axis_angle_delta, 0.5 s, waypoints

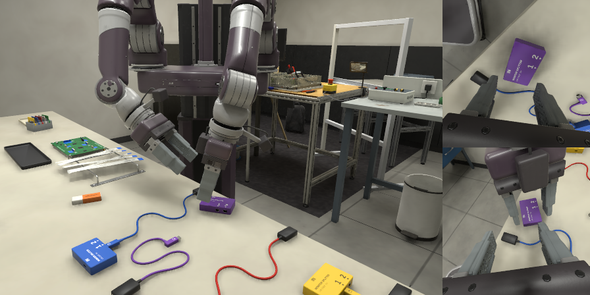R 496 -7 89, 17 74 -66, 97 -24 -2, 67. L 543 48 44, -3 -27 -96, 99 -11 0, 58. Camera 1164 95 344, -95 -3 -31, -3 100 1

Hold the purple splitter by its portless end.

right position: 3.2 4.3 -1.6
left position: -0.1 1.0 3.7; rotation: -0.06 0.18 0.98 47.5; gripper: 5.6
